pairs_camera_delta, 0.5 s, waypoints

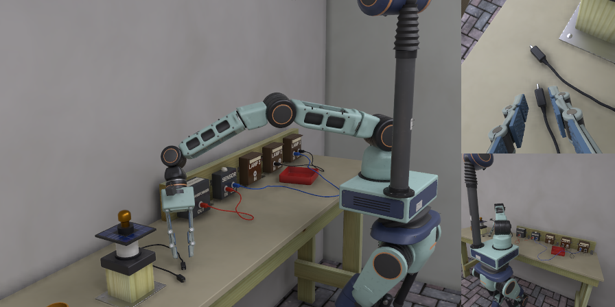R -140 283 1506, 12 96 -24, -98 8 -16, 33. Base. Camera 704, -3 -97 -26

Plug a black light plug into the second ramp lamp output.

position x=+0 y=+23 z=+3 rotation rx=+0.0 ry=-0.5 rz=-0.1 grip=-4 | base forward=+0 left=+0 turn_left=+0.0
